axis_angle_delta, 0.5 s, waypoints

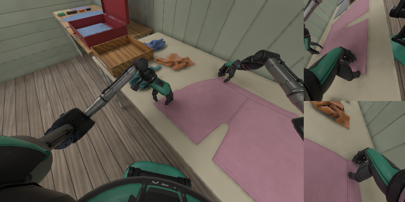R 710 -331 18, 1 0 -100, 95 32 1, 40, tips 15 20 124, 21 74 125, 4 75 125, -12 75 122, -28 77 109. L 469 32 17, 1 0 -100, 17 99 0, 40, tips 14 -20 125, 21 -75 125, 4 -75 126, -12 -75 122, -28 -77 109. Base. Head 10 45. Camera 145 14 459, 58 12 -81, 17 -98 -3

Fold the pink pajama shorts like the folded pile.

right position: 0.0 0.0 -0.5; gripper: 4.1; thumb: 0.0 -0.1 0.0; index: 0.0 0.0 0.0; middle: 0.0 -0.1 0.0; ring: 0.0 0.0 0.0; little: 0.0 0.0 0.0
left position: 0.0 0.0 -0.4; gripper: 3.9; thumb: 0.0 0.0 0.0; index: 0.0 0.1 0.0; middle: 0.0 0.0 0.0; ring: 0.0 0.0 0.0; little: 0.0 -0.1 0.0
base: 0.0 0.0 0.0
